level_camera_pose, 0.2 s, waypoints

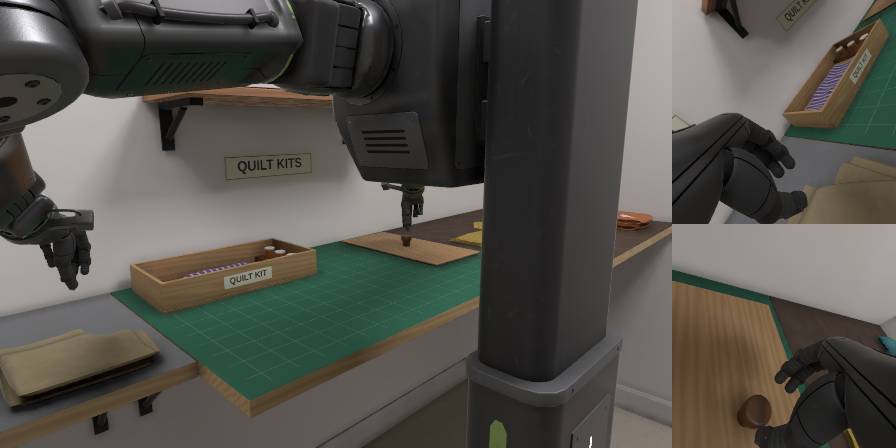R 207 264 1331, 0 100 0, 13 0 99, 42, tips 13 12 104, 20 67 105, 5 66 105, -8 34 55, -18 33 50. L -373 185 621, -6 96 29, 17 30 -94, 22, tips 13 -22 104, 18 -56 105, 3 -57 105, -10 -57 102, -24 -59 92. Base. Camera 336, 0 19 98, 100 2 0
R552566583500600500513500599042t500500500i500500500m500500500r500500500l500500500 L407546405494596529517530406022t500500500i500500500m500500500r500500500l500500500 B500500500

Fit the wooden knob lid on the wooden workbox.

R552574583500600500513500599042t500499500l500500499 Lt500501500r500501500
